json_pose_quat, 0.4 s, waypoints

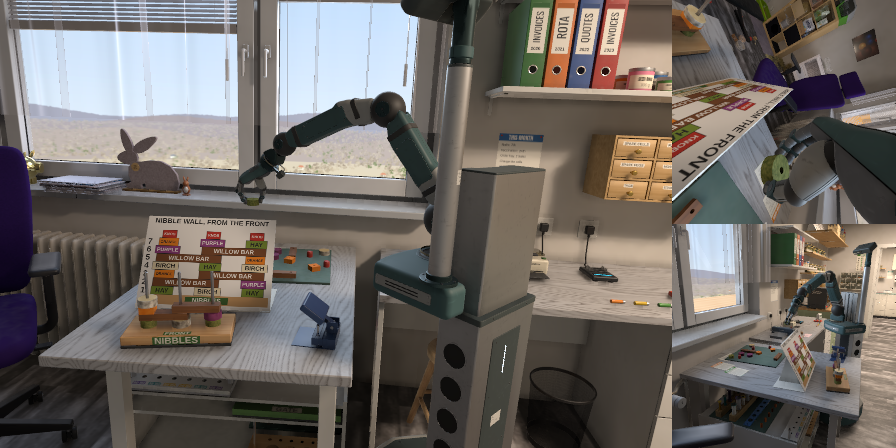R 665 257 1074, 32 -25 -91, 61 79 0, 33, tips 15 22 124, 24 70 126, 6 70 125. Base. Camera -622 975 1341, 74 -63 -23, -64 -77 4
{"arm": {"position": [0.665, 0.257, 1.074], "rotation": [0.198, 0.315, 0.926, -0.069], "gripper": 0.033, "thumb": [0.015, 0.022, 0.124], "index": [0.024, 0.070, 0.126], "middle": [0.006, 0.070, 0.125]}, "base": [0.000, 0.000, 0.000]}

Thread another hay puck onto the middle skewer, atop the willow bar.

{"arm": {"position": [0.601, 0.339, 1.075], "rotation": [0.202, 0.240, 0.948, -0.055], "gripper": 0.018, "thumb": [0.017, 0.038, 0.121], "index": [0.023, 0.061, 0.124], "middle": [0.006, 0.063, 0.123]}}
